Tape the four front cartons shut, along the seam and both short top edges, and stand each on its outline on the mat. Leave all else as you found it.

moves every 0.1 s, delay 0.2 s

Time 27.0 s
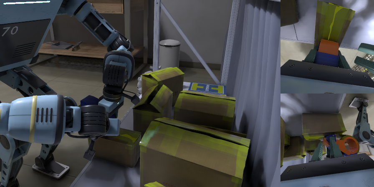C523 R470612424503564577400500504030e397554359 L467619441485599507460500409058e477560514

R507519515 L485509508
R503515509 L483508508
R502511507 L476509509499502500500
L477509510501502504500
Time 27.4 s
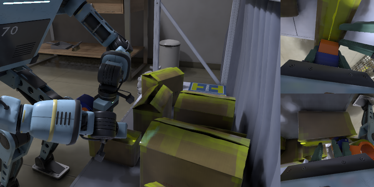C523 R474621432503564577400500504030e403558371 L462619444484598508461501408058e476561516

L484509507505501513500
L490509504508500519500
L493508503507500518500
L492505504506500515500
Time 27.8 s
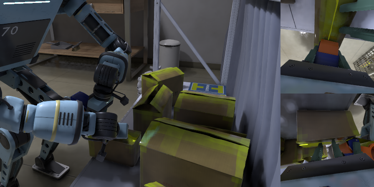C523 R475622435503563577400500504030e404559373 L455619446473595513459500409058e474563517

L491503504505500513500
L492498507504496508500
L496490511500488499500
L502485512498479490500
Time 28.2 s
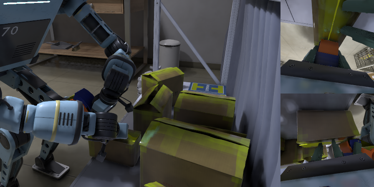C523 R475622434504563577400500505030e404559373 L454618447457588519460500408058e474563513

L504488514499473488500
L503493514500470489500
L503497513500471491500
L503499510500471492500
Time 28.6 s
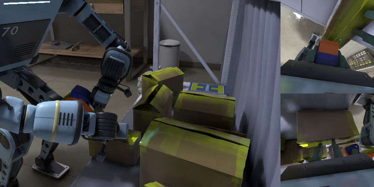C523 R475622434504563577400500505030e404559373 L454614453466594504493502400058e473564526

L503500509501471494500
L504500507502471496500
L505500505501470497500
L505501504501470497500
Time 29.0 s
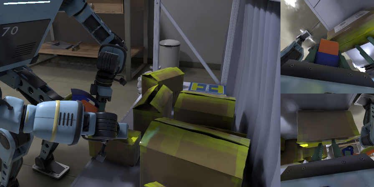C523 R475622434504563577400500505030e404559373 L455613457479597492538501408058e469565538

L506501502501470498500
L506501501501469499500
L506501501501469500500
L504501500500476500500
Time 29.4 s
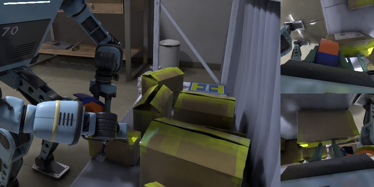C523 R475622434504563577400500505030e404559373 L458614459488598486576500435058e463568542

L502501500500489500500
L501500500500497500500
hold
hold
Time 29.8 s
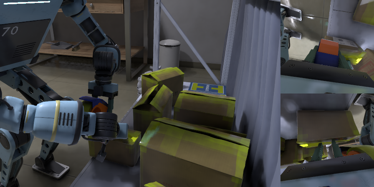C523 R475622434504563577400500505030e404559373 L460614459493599485591500459058e459570544

L499507503499500500500
L499514507499499500500
L500516506
L500513500
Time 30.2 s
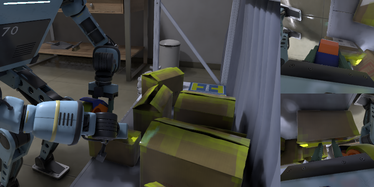C523 R475622434504563577400500505030e404559373 L459617460493599484592500460058e458570544

L496508490
L492508481
L489508477
L488508477
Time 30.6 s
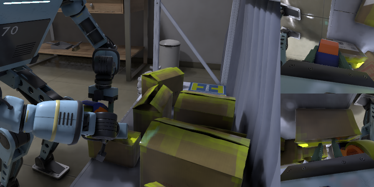C523 R475622435504563577400500504030e404559373 L459619458493598483592500461058e457571545

L488508476
L487508476
L487508477
L488509478499502502500
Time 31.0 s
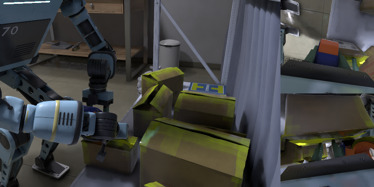C523 R475622435504563577400501504030e404559373 L455619449495598484592499462058e456574535

L490509483491502506500
L493510490484501509500
L496509497483500508500
L496507497485500506500
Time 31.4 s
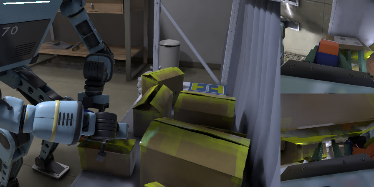C523 R475622434504563577400500505030e404559373 L452619440489596474592500461058e454576530

L496504495488500505500
L498498497492500504500
L501488506501500499500
L506477516510501495500
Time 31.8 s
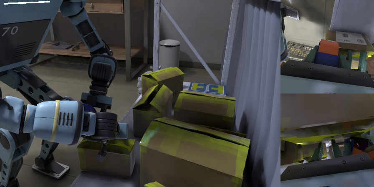C523 R475622434504563577400500505030e404559373 L451619440481588456592500461058e451575540

L512480528514501495500
L516487537513500496500
L518492541511500496500
R497502497498501500500 L520494538511500496500
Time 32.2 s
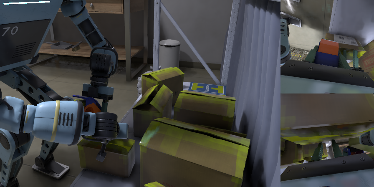C523 R475622434504563577400500504030e404559373 L454612449487594469592500461058e455573541

R491492493498506500500e485497478 L530496521508500497500
R484482489499512500500 L541498503505500498500
R481482490500521500500 L546499491
R480489495500527500500 L547499484500499499500
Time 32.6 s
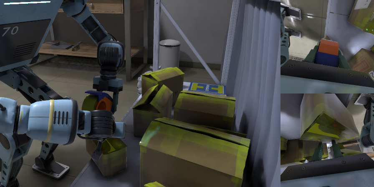C523 R472619433508565576401500511030e401559369 L466610461492598482592500460058e461567548

R485494498501528500500 L544499482
R492497500501526500500 L539500482
R497499501501525500500 L535500481
R501501502501524500500e468526518 L530501478
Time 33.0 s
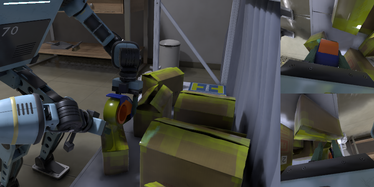C523 R465615431537565567412500548030e384558356 L486611455493598484592500461058e469565539

R504503501501523500500 L526501478
R506507507500515500500 L515502486
R508509515 L505503494
R508511518500501500500 L500505498
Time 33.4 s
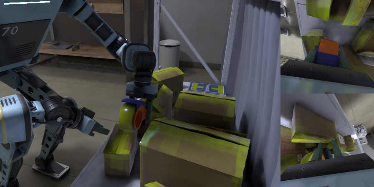C523 R466615431557564551434500575030e371567362 L498611446493598484592500461058e474563527

R506511516 L498504499
R503513509 L498504499
R501513502 L499504498
R500508500
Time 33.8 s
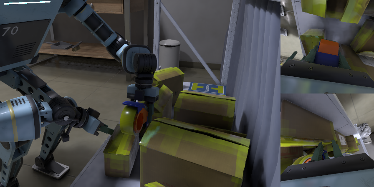C523 R469620438559564550436500576030e373572370 L498613445493598484592500461058e474563525

hold
R499504500
hold
L500501500
L500507500
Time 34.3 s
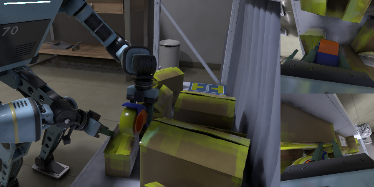C523 R469622438559563550436501576030e373573371 L498614444493598484592500461058e474563525

L500514500
L500515500
L500512498
L497508491
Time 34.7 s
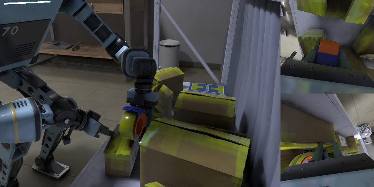C523 R470622438559563550436501576030e373573371 L498619444493598484592500461058e473564524

L493508484
L491508481
L490508479
L490508478
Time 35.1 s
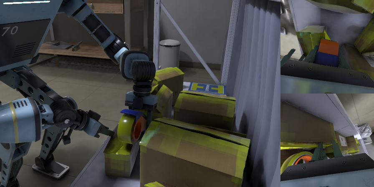C523 R470622438560563549436501576030e373573371 L496619439492598483592500461058e472565521

L490508479
L490508479
L490509480499501500500
L493509486492501504500
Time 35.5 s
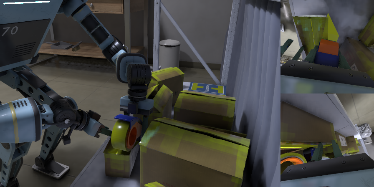C523 R470622438560563549436501577030e373573371 L492619429493598483592500461058e471565513

L496509493485500507500
L497508496483499508500
L496507495484500507500
L496504496487500506500
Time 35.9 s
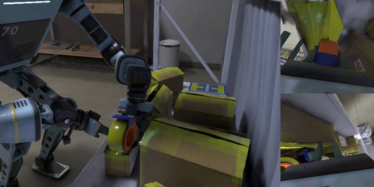C523 R470622438560563549436501577030e373573371 L490619424487594468592499461058e469567512

R499501499 L497500498490500504500
R496489494499502503500 L501488507501500500500
R492476488498505505500 L507475520512500496500
R489470485496510508500 L514469531514500494500
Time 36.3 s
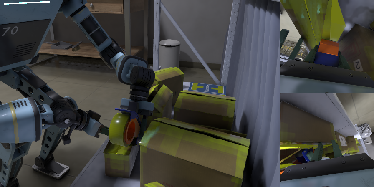C523 R469622438559564549436500577030e373573371 L489618424481588456592500461058e467569518

R487474483494514511500 L517474539514500495500
R486476482492517513500 L518476542513500495500
R486478483492517513500 L517477539512500495500
R492486489495511508500 L510486524
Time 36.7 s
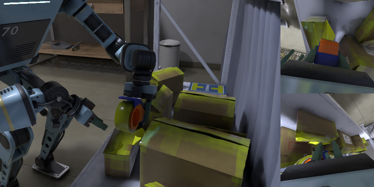C523 R464610431557575534450499587030e369573370 L496606438490596475592500461058e473564522

L503495508502500500500
hold
R500500500 L500499500
R500500500501503500540 L499498502
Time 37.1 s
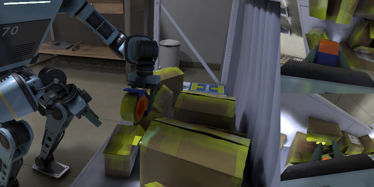C523 R461605427553582522462500593030e370574373 L499602447493598484592500460058e477560527

R506498497504516504540 L493491514
R511496495507530509540 L487483527500502500500
R512496494508537511540 L486480533
R512497494508539511540 L485482533500502501500
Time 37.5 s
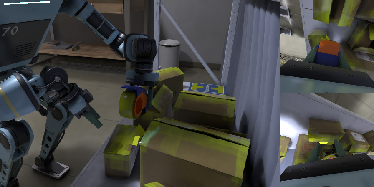C523 R463604426553583516478495598052e370576375 L497599451493598484592500460058e477560530

R512497494509538511537 L485484534499503501500
R512498494509538511500e523501536 L486486535500503500500
R511500494508538511500e525498534 L487490536500503500500
R511501495508538511500e525496534 L488494538500504501500
